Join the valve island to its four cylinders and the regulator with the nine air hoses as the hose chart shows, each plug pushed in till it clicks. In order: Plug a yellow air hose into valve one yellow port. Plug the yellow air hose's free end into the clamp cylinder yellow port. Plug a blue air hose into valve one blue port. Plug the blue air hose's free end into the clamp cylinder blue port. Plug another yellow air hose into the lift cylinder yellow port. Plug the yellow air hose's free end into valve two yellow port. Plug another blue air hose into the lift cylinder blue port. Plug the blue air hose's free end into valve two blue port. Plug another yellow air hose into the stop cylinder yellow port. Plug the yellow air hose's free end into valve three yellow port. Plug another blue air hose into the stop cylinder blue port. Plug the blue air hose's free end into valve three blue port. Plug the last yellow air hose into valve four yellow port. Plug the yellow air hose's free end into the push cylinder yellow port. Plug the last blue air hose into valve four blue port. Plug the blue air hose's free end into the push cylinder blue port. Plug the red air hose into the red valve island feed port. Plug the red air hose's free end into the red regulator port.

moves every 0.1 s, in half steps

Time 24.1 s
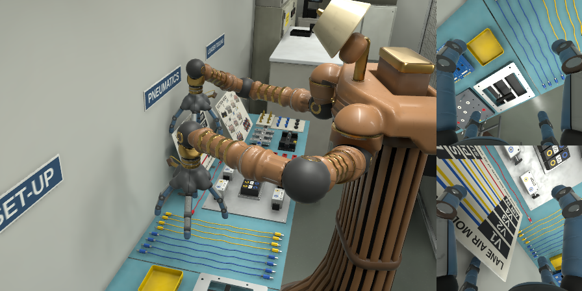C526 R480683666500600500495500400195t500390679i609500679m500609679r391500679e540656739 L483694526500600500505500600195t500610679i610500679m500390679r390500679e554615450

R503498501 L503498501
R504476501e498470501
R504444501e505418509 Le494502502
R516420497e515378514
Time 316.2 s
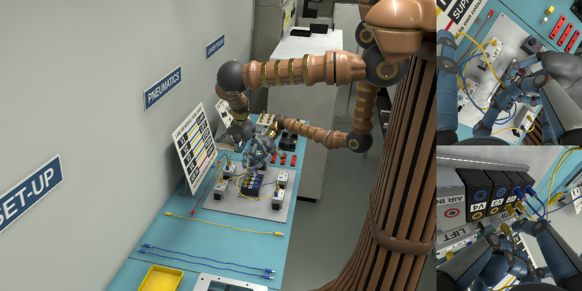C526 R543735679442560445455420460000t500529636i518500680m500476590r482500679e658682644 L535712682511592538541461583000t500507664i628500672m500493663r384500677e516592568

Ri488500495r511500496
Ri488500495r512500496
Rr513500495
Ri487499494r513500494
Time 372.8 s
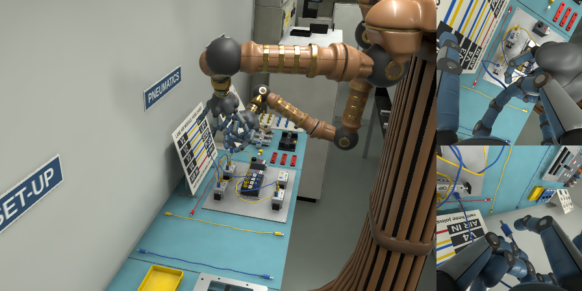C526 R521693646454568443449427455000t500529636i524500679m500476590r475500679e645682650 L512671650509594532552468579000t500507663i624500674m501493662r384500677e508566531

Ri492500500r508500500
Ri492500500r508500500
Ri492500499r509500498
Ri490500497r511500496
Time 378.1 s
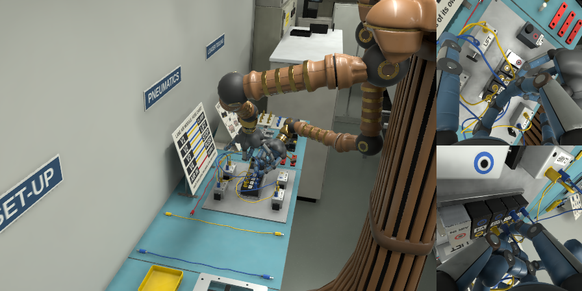C526 R556739676443562446455421458000t500529636i513500680m500476590r486500680e665680636 L544719677510592538541462583000t500507663i624500674m501493662r384500677e517600563

R502506496 L501506497
R501506497 L501504497
R501504497 L503504498
R502504496 L503506498
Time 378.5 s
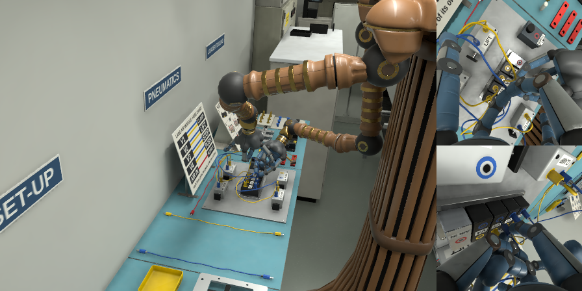C526 R556740675442561446455421459000t500529636i513500680m500476591r486500680e665680636 L544721677510592538541462583000t500507663i624500674m501493662r384500677e517600564

R503506498 L502508496
R502510499 L501508497
R502512499 L502510499
R503514498 L503510498
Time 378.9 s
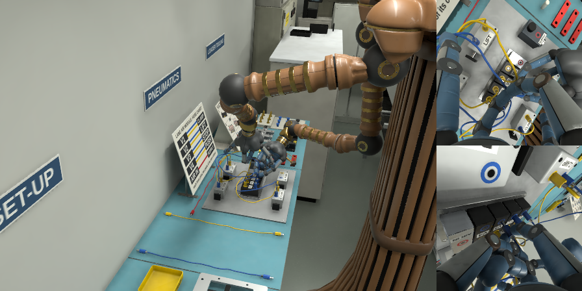C526 R557742676442561446455421459000t500529636i513504680m500476590r486504679e665680636 L544723677510592538541462583000t500507663i624500674m501493662r384500677e518602564

R501518497 L502508496
R501520497 L501504497
R501518497
R501514497
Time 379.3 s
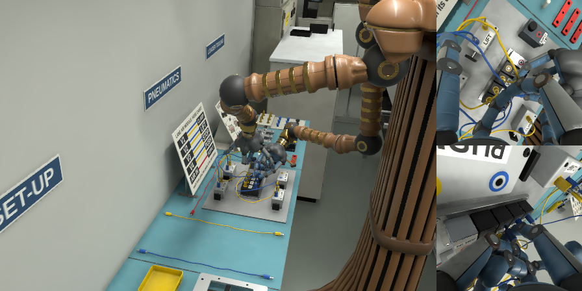C526 R557745676442561446455421459000t500529636i514505680m500476590r487505679e664680637 L544724677510592538541462583000t500507663i624500674m501493662r384500677e518603564

R501514497
R500512496
hold
hold
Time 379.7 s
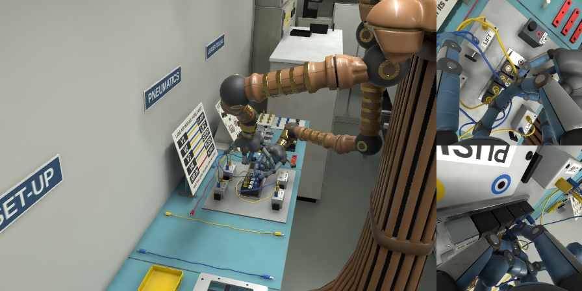C526 R557745676442561446456420459000t500529636i514507680m500476590r488507678e664680637 L544724677510592538541462583000t500507663i624500674m501493662r384500677e518603564

hold
hold
hold
hold
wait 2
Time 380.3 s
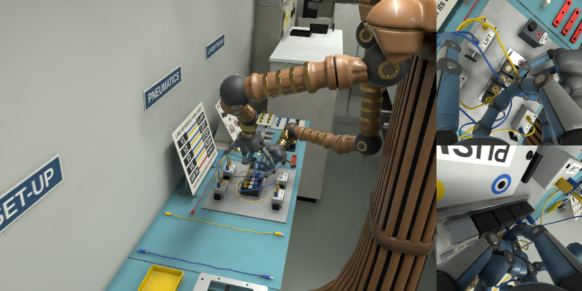C526 R557745676442561446456420459000t500529636i514507680m500476590r488507678e664680637 L544724677510592538541462583000t500507663i624500674m501493662r384500677e518603564

Ri495497497r503497497
Ri508500501r492500501
Ri508501501r492501501
Ri508502500r492502500
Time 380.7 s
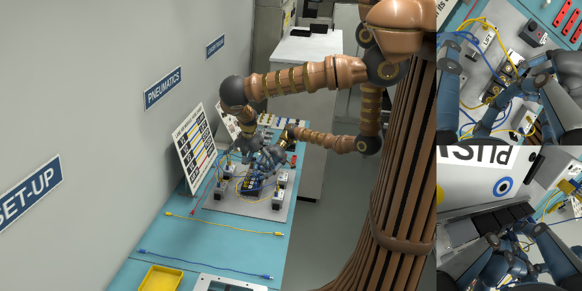C526 R557746676442561446455421459000t500529636i519506681m500476590r482506679e664681637 L543724677510592538541462583000t500507663i624500674m501493662r384500677e518603564

Ri508499500r492499500
Ri508496500r492496500
Ri507495500r492494501
Ri504496499
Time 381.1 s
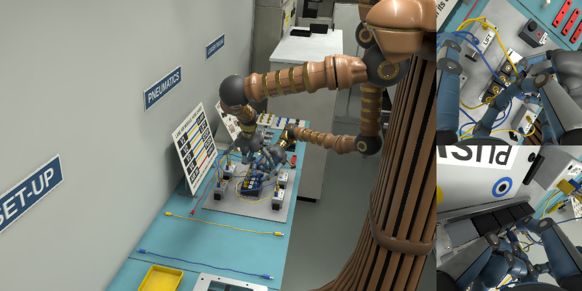C526 R557746676442561446455421459000t500529636i528503680m500476590r473503679e664680637 L544724677510592538541462583000t500507663i624500674m501493662r384500677e518603564

Ri502497499
Ri501498499r499499500
hold
hold
R501488497503500498500
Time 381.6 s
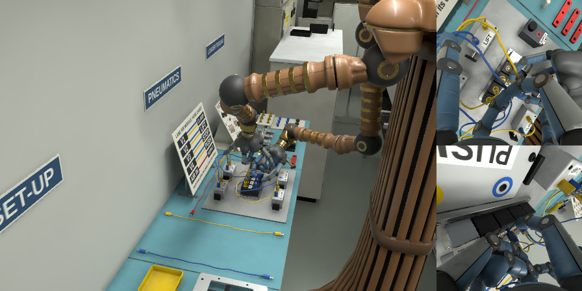C526 R557746676442561446455421459000t500529636i530500679m500476590r470501679e664680637 L544724677510592538541462583000t500507663i624500674m501493662r384500677e518603564

R501476497504500495500
R498466497504500495500
R498464497505500497500
R500470496505500497500
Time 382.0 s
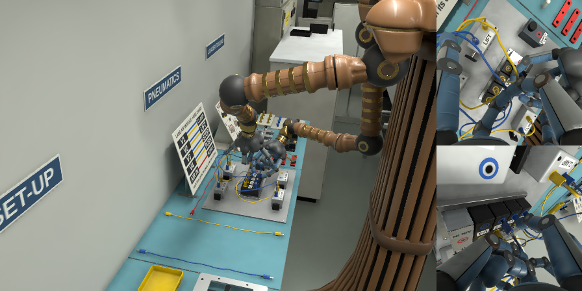C526 R556740676444565448452424456000t500529636i530500679m500476590r470501679e666680636 L544724677510592538541462583000t500507663i624500674m501493662r384500677e518603564

R500476496505500497500e495500496
R501486497
hold
hold
hold
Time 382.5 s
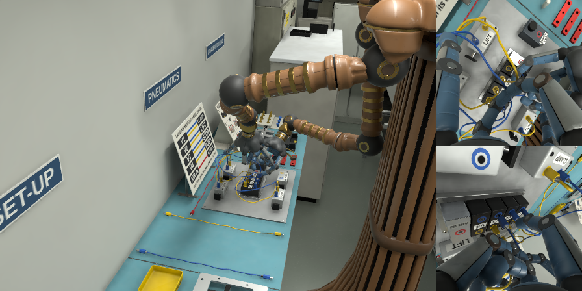C526 R556737676445567450451426454000t500529636i530500679m500476590r470501679e666680635 L544724677510592538541462583000t500507663i624500674m501493662r384500677e518603564

hold
Ri492500500r508499500
hold
Ri492500500r508500500
Ri492500500r508500500
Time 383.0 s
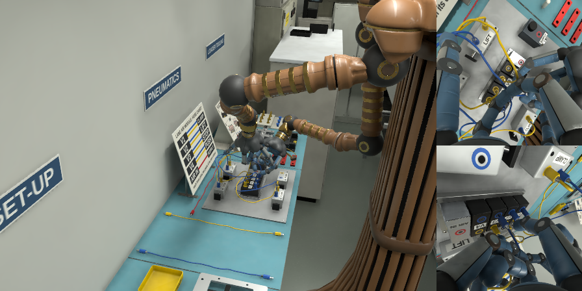C526 R556737676445567450451426454000t500529636i523500679m500476590r477500679e666680635 L544724677510592538541462583000t500507663i624500674m501493662r384500677e518603564

Ri492500499r508500499
Ri492500499r508500499
Ri491500498r509500498
Ri492500498r508500498
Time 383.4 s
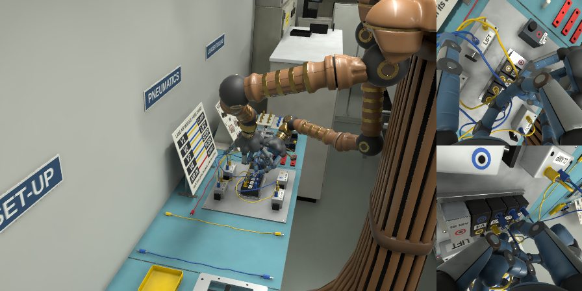C526 R556737676445567450451426454000t500529636i513500679m500476590r487500679e666680635 L544724677510592538541462583000t500507663i624500674m501493662r384500677e518603564

hold
hold
hold
R501504497
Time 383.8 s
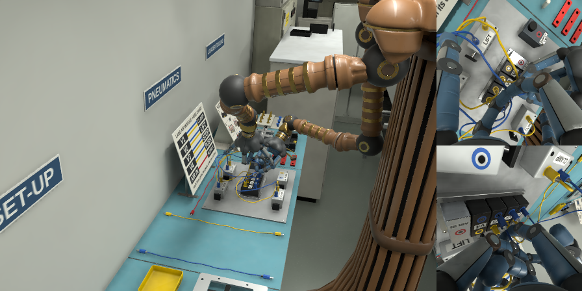C526 R556737676445567450451426454000t500529636i509500678m500476591r491500678e666680635 L544724677510592538541462583000t500507663i624500674m501493662r384500677e518603564

R501510497
R501514497
R502516499
R503516498i497499499
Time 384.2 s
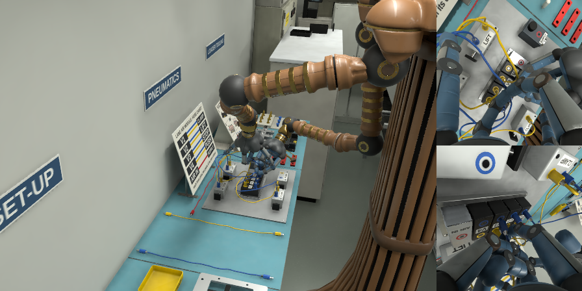C526 R556740676445567450451426454000t500529636i509501678m500476590r491501678e665680635 L544724677510592538541462583000t500507663i624500674m501493662r384500677e518603564

R503514498 Lt500480481m499529470
R502510499i496498499r503499499
R501506497i495497498r504498498
Rr506497498
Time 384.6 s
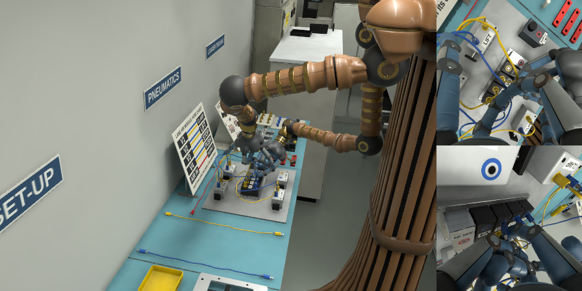C526 R556742676445567450452425454000t500529636i508501678m500476591r491501678e665680635 L544724677510592538541462583000t500507663i624500674m501493662r384500677e518603564

Ri494496496r507496497
hold
Ri493495495r503498498
Ri508497501r492499501
R503502498r492500501
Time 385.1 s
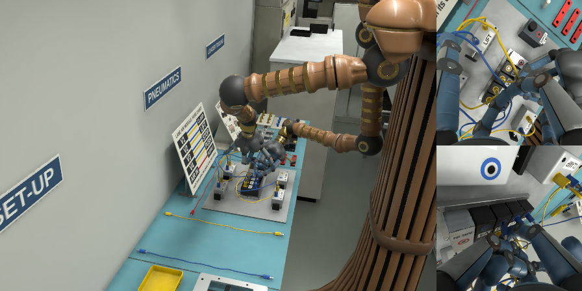C526 R556743676445567450451425454000t500529636i509500677m500476591r490500678e665680635 L544724677510592538541462583000t500507663i624500674m501493662r384500677e518603564

Ri508498501r492500501
Ri508500500r492500500
Ri508502500r492500500
Rr494500500
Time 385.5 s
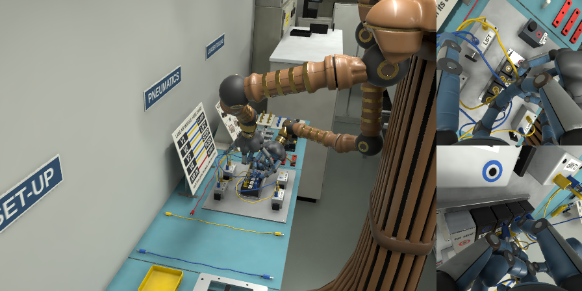C526 R556743676445567450451426454000t500529636i519499678m500476590r480500679e665680635 L544724677510592538541462583000t500507663i624500674m501493662r384500677e518603564

Ri503501500r497500500
Ri501501501
hold
hold
hold
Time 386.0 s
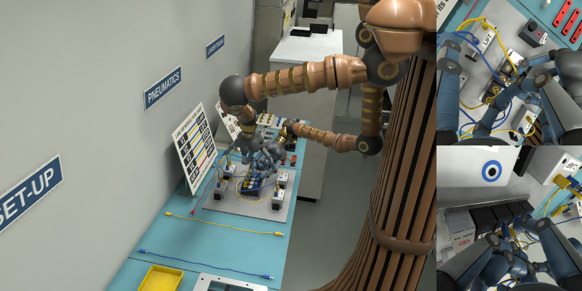C526 R556743676445567450451426454000t500529636i523500679m500476590r477500679e665680635 L544724677510592538541462583000t500507663i624500674m501493662r384500677e518603564

R501490497
R501480497
R502478496
R502482499
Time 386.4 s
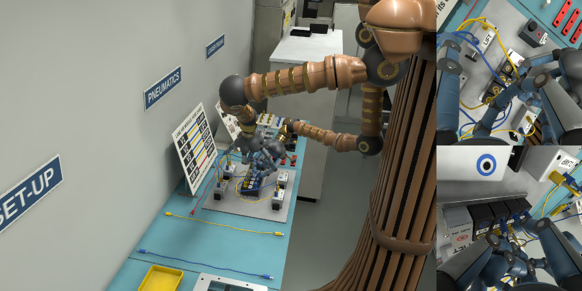C526 R556740676445567450451426454000t500529636i523500679m500476590r477500679e666680635 L544724677510592538541462583000t500507663i624500674m501493662r384500677e518603564

R502490499
hold
hold
hold
Ri507500499r493500500
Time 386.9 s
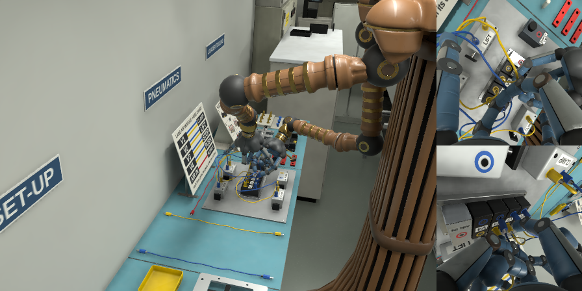C526 R556739676445567450451426454000t500529636i523500679m500476590r477500679e666680635 L544724677510592538541462583000t500507663i624500674m501493662r384500677e518603564

Ri507500499
Ri506500500
hold
hold
hold
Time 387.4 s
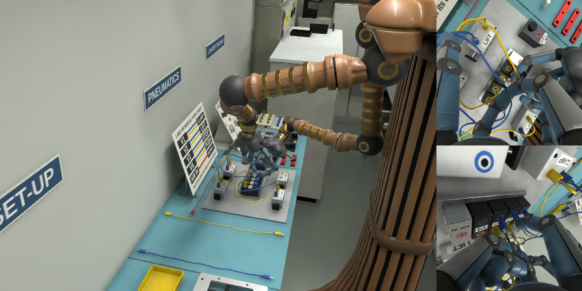C526 R556739676445567450451426454000t500529636i529500679m500476590r470500679e666680635 L544724677510592538541462583000t500507663i624500674m501493662r384500677e518603564

hold
hold
hold
R507490503 L504490500
R515484509 L506480501
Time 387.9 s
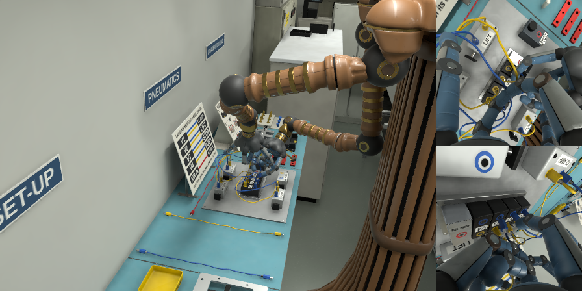C526 R557738676445567450451426454000t500529636i529500679m500476590r470500679e666680635 L544724677510592538541462583000t500507663i624500674m501493662r384500677e518602564

R521480515 L507472503
R522476517 L509468504
R522476517 L510468505
R521478518 L508470505
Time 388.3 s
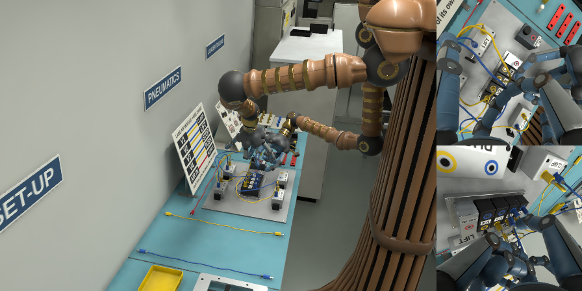C526 R561734680445567450451426454000t500529636i529500679m500476590r470500679e666680635 L545717678510592538541462583000t500507663i624500674m501493662r384500677e517599565

R517482513 L508476502
R512486509 L507482500
R508492505 L504490500
L502494499
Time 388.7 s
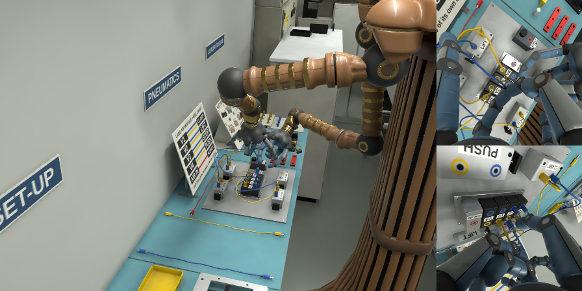C526 R564731683445567450451426454000t500529636i529500679m500476590r470500679e666680635 L546714679510592538541462583000t500507663i624500674m501493662r384500677e517597565

hold
hold
hold
hold
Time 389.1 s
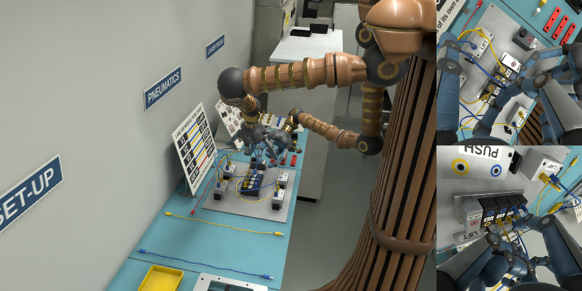C526 R564731683445567450451426454000t500529636i529500679m500476590r470500679e666680635 L546714679510592538541462583000t500507663i624500674m501493662r384500677e517596565

hold
hold
hold
hold
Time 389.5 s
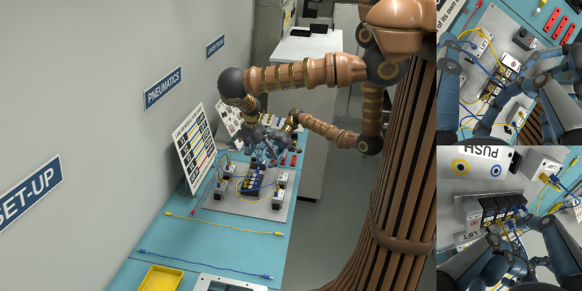C526 R564731683445567450451426454000t500529636i529500679m500476590r470500679e666680635 L546714679510592538541462583000t500507663i624500674m501493662r384500677e517596565

hold
hold
hold
hold
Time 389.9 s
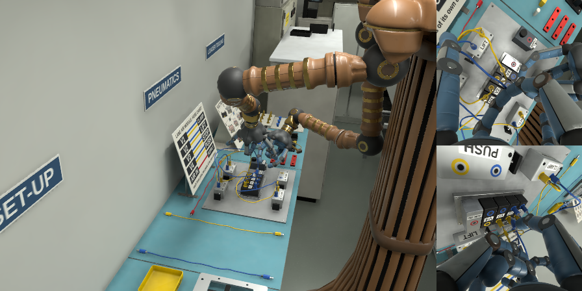C526 R564731683445567450451426454000t500529636i529500679m500476590r470500679e666680635 L546714679510592538541462583000t500507663i624500674m501493662r384500677e517596565

hold
hold
hold
hold
